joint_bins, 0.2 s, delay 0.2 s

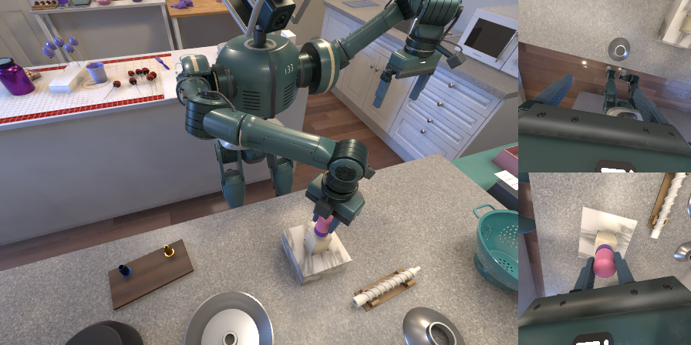R joints 107 5 -106 56 -67 88 113, 559 -23 187, -1 0 -100, 90 43 -1, 33. L joints -18 133 44 104 134 -96 40, 367 267 356, 0 0 -100, 0 -100 0, 110. Torso joints 447. Base. Camera 808 -284 705, -64 24 -73, 34 94 1

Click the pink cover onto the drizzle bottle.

127 128 127 129 127 126 128 2 128 128 128 128 128 128 128 255 128 128 128 128
